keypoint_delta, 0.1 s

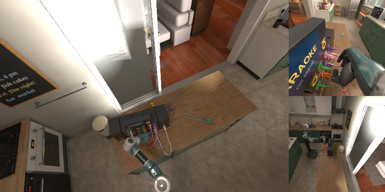R -157 1109 321, -6 86 50, 99 0 13, 13, tips 17 27 106, 17 67 108, 6 44 72, -10 41 63, -22 40 57. Base. Camera 2213, -12 84 53, 99 14 0

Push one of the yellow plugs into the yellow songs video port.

R502496492504500500495500499t500500500i500500500m500500502r500500502l500500501 B500500500
